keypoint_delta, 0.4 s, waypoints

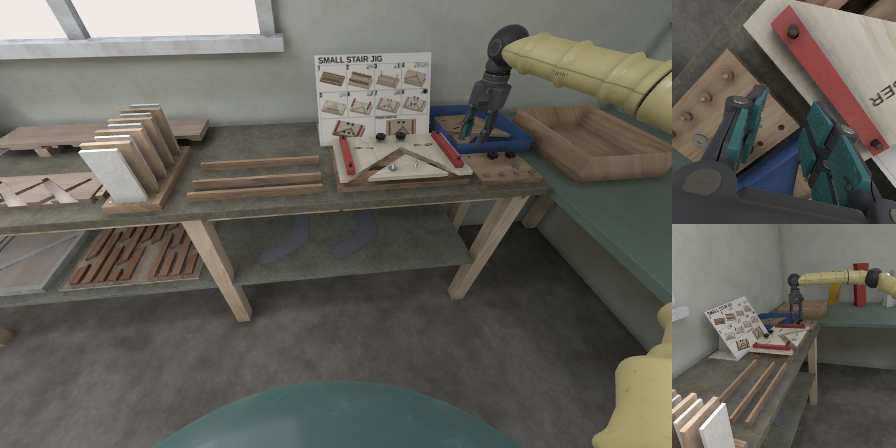R 422 385 770, 0 100 -1, -62 1 78, 42. Base. Head -2 45. Camera 494, 0 71 71, 100 0 0

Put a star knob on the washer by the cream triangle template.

R587506528512499512490499489 B500500500
